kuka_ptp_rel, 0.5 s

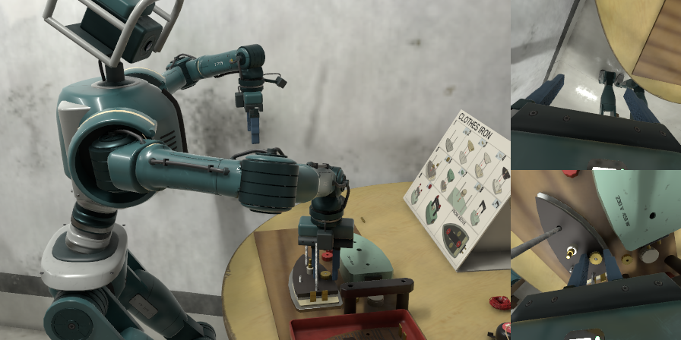R joints 95 41 -113 104 89 -70 -10, 440 -174 831, -1 0 -100, 96 -28 -1, 28. L joints 95 73 -77 126 -78 104 -126, 340 297 1008, 0 1 -100, 0 -100 -1, 110. Torso joints 353. Base. Camera 203 -1235 1467, 9 93 -35, 99 -10 -4

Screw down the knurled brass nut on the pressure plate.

R: PTP_REL {A1 -0.08, A2 -0.08, A3 -0.22, A4 -0.17, A5 0.09, A6 0.43, A7 -24.43}
R: GRIP(0.3)
L: PTP_REL {A1 -0.18, A2 0.05, A3 -0.11, A4 0.05, A5 -0.20, A6 -0.20, A7 -0.05}
SET_torso({t1 1.4})
